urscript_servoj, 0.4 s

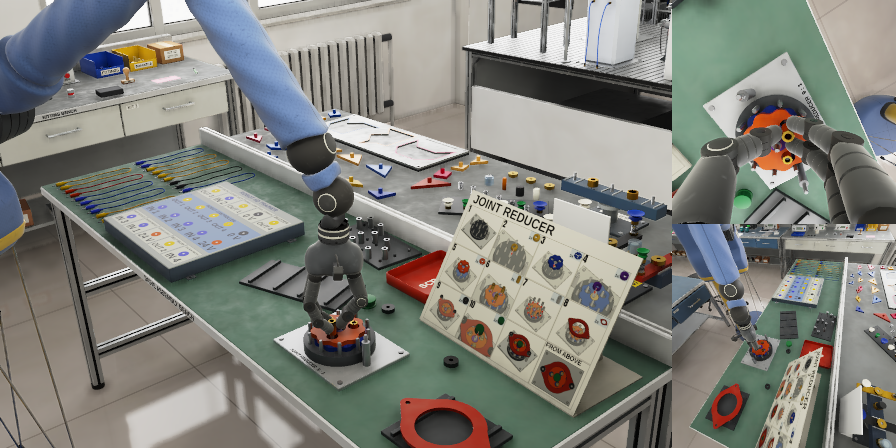R joints 0 128 -85 104 -6 26 -21, 98 -942 88, -3 4 -100, -36 93 5, 4, tips 0 -13 176, 15 12 178, -15 13 177. Torso joints 693. Base. Camera -1157 -1422 905, 85 32 -41, 32 -94 -6
servoj([0.0044, 2.2340, -1.4909, 1.8127, -0.1047, 0.4560, -0.3659])
rq_move(249)
set_thumb([0.000, -0.013, 0.176])
set_index([0.015, 0.012, 0.178])
set_middle([-0.015, 0.013, 0.177])
set_torso([0.693])
set_base([0.000, 0.000, 0.0000])

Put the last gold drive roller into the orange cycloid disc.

servoj([0.0027, 2.2151, -1.4894, 1.8114, -0.1064, 0.4313, -0.3648])
rq_move(253)
set_thumb([0.000, -0.012, 0.176])
set_index([0.015, 0.011, 0.178])
set_middle([-0.015, 0.013, 0.178])
